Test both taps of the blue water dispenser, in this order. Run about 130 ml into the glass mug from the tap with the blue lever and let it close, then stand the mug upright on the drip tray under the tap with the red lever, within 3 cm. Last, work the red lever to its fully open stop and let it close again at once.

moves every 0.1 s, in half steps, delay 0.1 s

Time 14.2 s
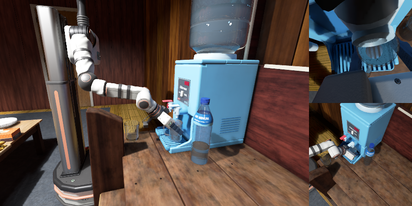C515 R527579412568569525534500406076e423523411

hold
hold
hold
hold
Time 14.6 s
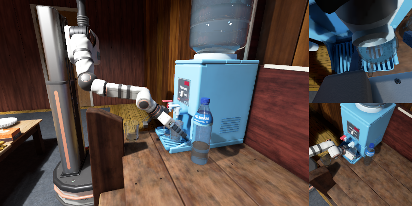C515 R527579412568569525534500406095e423523411

hold
R487498507
R474492510
R456478498
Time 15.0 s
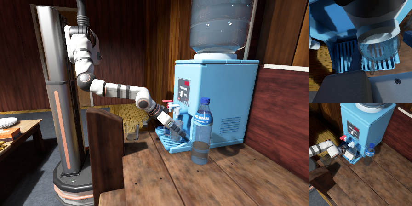C515 R525579413568569525534500406095e420523409

R447462484500502498500
R448452480500510498500
R456444478501518498500
R473444480501526496500
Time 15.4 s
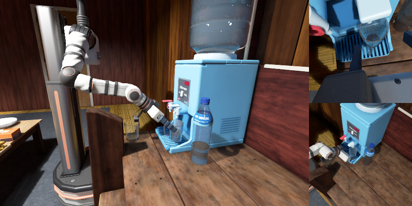C515 R515570410570568520528499404095e410517399

R488446482501532496460
R494444483501536494460
R493444481500538492460
R492444477500538492460
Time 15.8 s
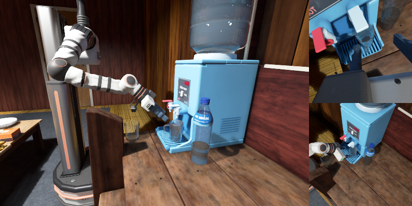C515 R513557406576565500500499400054e404508391

R494444477499538494460
R495446479499538494461
R498450482501534494500
R511464487501526496500
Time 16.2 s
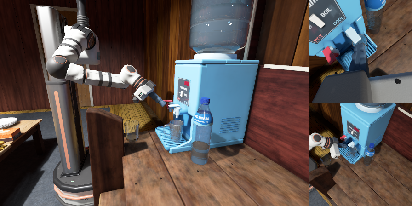C515 R513545402576562479473500404000e406508391

R526480496500518498500
R530494505500510498500
R525500509
R511500504
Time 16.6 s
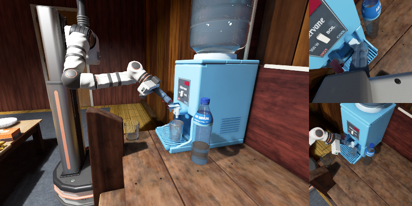C515 R520543402574561472465500406000e412521404

R500500500
hold
hold
R493508498
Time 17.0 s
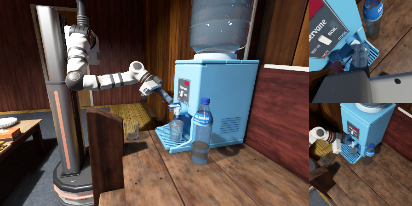C515 R520543403574561472465500406000e412522405

R491518496
R493526498
R496532501
R500534502
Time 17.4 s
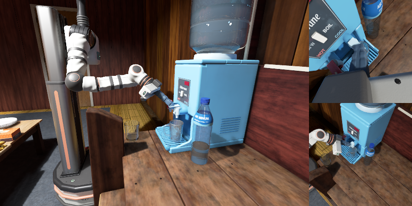C515 R520547402575560472465500406000e411523406

R502532501
R500524502
hold
R498514500
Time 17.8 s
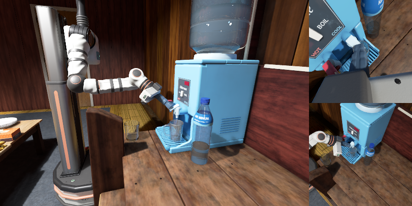C515 R520550402575559472465500406000e411525410

hold
hold
hold
hold
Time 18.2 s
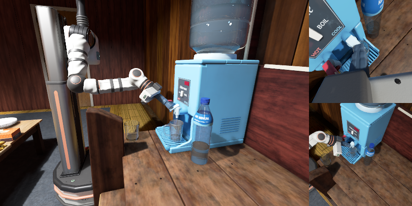C515 R520550402575559472465500406000e411525410

hold
hold
hold
hold
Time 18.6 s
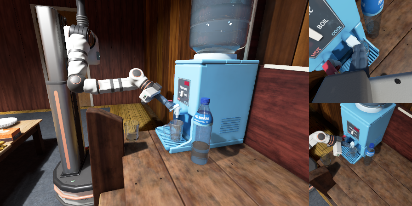C515 R520550402575559472465500406000e411525410

hold
hold
hold
hold
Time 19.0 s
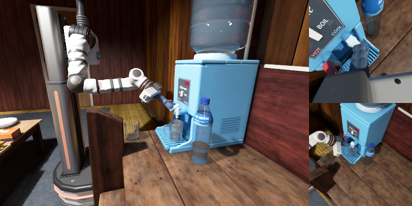C515 R520550402575559472465500406000e411525410

hold
hold
hold
hold
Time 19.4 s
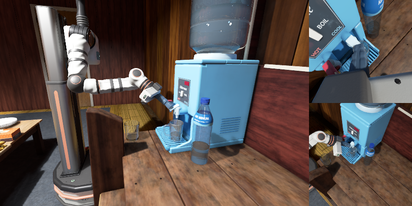C515 R520550402575559472465500406000e411525410

hold
hold
hold
hold
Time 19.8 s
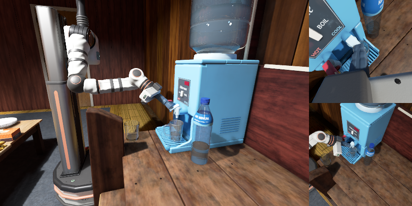C515 R520550402575559472465500406000e411525410

hold
hold
hold
hold
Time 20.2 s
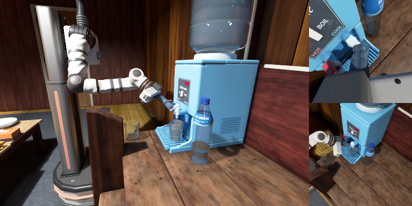C515 R520550402575559472465500406000e411525410

hold
hold
hold
hold
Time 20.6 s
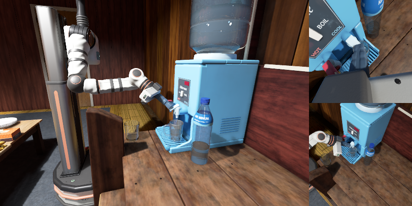C515 R520550402575559472465500406000e411525410

hold
hold
hold
hold
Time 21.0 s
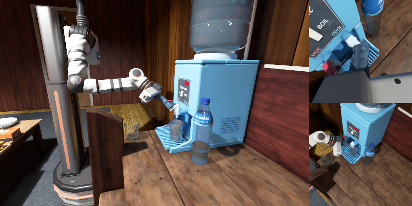C515 R520550402575559472465500406000e411525410

hold
hold
hold
hold
